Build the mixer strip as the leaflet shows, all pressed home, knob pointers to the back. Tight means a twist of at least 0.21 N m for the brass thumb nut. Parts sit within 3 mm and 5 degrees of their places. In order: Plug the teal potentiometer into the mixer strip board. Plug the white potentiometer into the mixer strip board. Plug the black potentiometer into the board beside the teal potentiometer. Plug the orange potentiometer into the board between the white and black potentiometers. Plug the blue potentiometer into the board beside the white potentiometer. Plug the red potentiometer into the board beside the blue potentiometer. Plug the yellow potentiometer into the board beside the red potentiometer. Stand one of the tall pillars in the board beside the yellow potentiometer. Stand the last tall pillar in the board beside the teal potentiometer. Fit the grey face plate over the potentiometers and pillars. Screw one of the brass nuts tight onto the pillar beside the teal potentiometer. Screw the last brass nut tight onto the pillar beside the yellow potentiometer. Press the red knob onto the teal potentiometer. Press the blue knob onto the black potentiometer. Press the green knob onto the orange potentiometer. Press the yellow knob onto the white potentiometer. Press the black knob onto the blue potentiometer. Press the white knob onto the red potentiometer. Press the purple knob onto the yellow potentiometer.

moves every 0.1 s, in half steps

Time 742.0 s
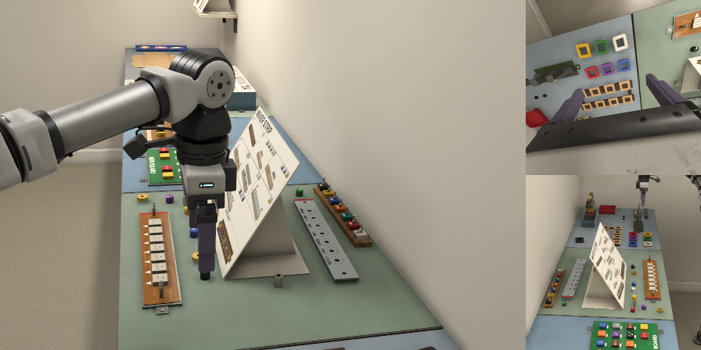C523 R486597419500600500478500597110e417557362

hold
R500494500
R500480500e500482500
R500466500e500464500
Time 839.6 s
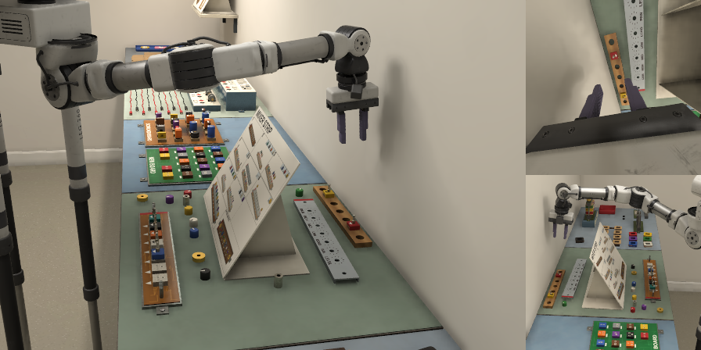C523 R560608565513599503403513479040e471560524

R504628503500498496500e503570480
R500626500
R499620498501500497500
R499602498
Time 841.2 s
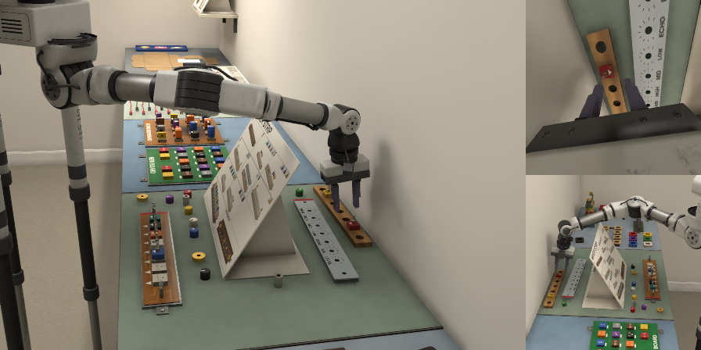C523 R561650565515599503404515479040e473570524

Re505448525
R499500498e505446529
Re506448536
Re504454537
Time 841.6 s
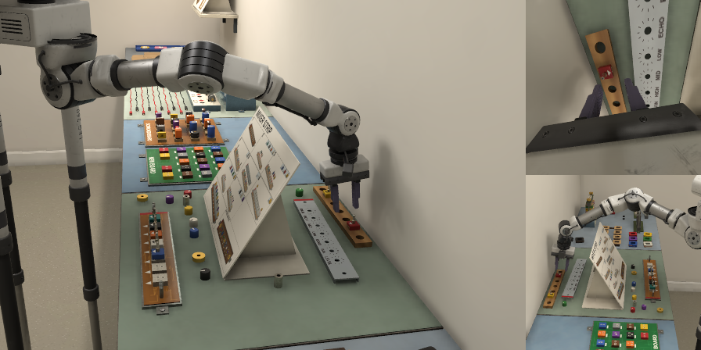C523 R561650565515599503404516478040e474559530

R499500498e505460538
Re503470530
hold
hold
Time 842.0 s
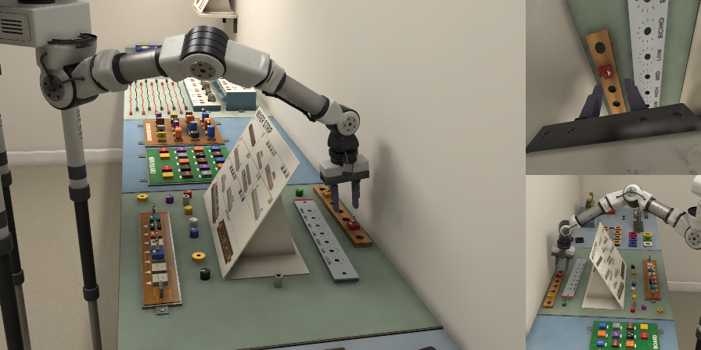C523 R561650565516599503404516478040e475553536

hold
R520504491500502500500
R539510483500504500500e513550499
R529540486e516570491
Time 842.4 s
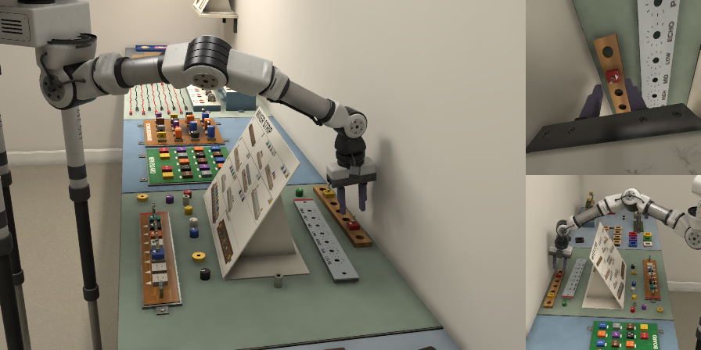C523 R566651563515599503403516480040e476558536

R511564494e509568488
R500552500e507548492
R500524500e502528492
R500508500
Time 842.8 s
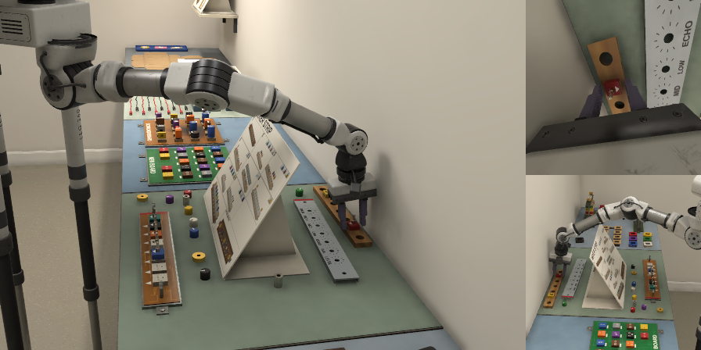C523 R566661562515599503403515480040e477569534

hold
hold
R500498500500500500460
hold
hold
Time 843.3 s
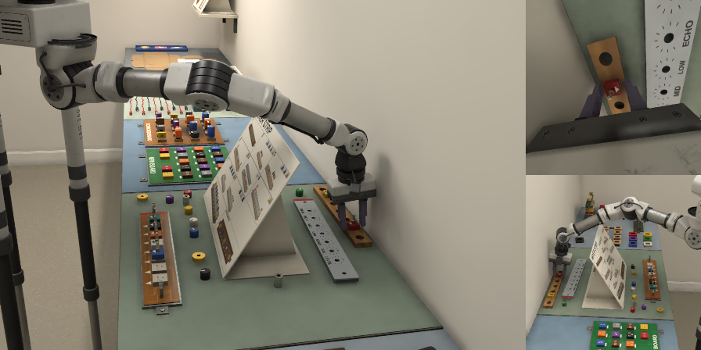C523 R566661562515599503403516480040e477569534

hold
hold
hold
hold
hold
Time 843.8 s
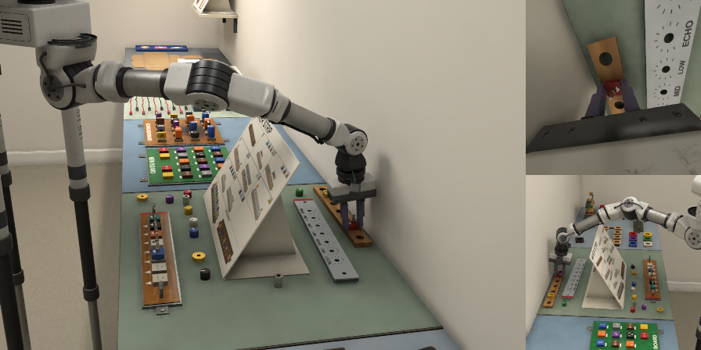C523 R566661562515599503403516480027e477569534

R498474501
R493450499
R472444490e477458462
R452452474e466456441
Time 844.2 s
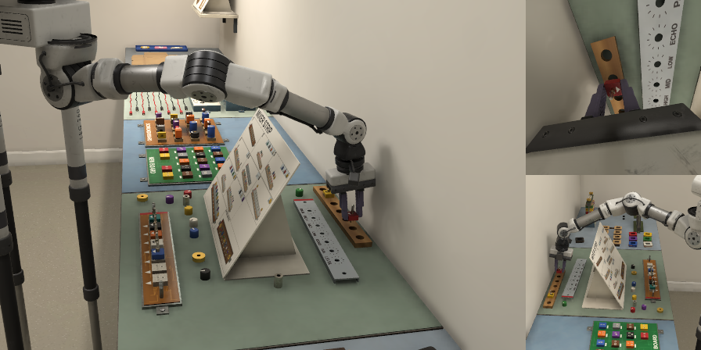C523 R563653562516599503403516480027e475563530

R454466441e460464435
R471480409
R488494386
R500498375
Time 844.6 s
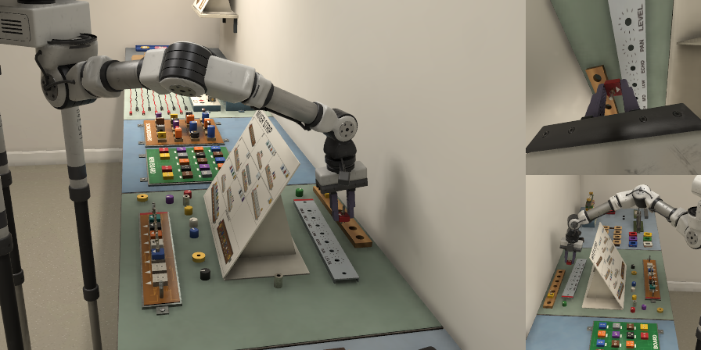C523 R557648544515599503403516480027e466558517

R504500370
R502500371
R501500372
R495502375
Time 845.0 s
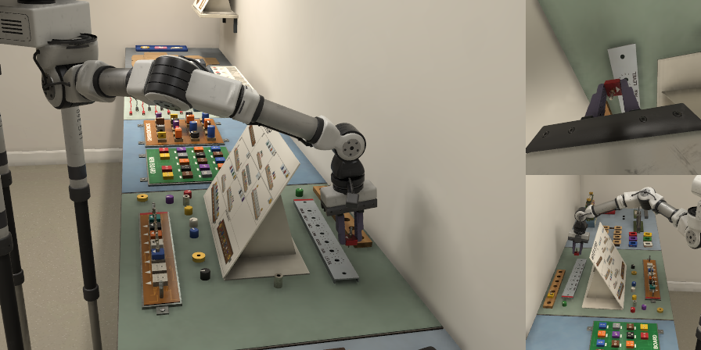C523 R557648516515599503403515480027e462564508

R475500379
R450500388500498500500
R421498409
R397498433
